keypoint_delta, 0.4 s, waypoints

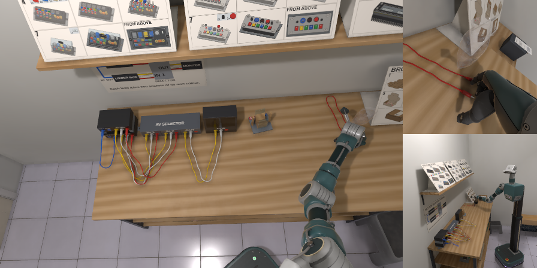R 562 1250 519, -19 97 12, 97 17 19, 55, tips 15 -1 125, 15 94 125, 6 44 74, -10 41 66, -21 39 60. Base. Camera 1276, -9 91 42, 100 10 0

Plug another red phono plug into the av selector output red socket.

R511501502516504503489498497t500509493i500486486m500500500r500500500l500500500 B500500500
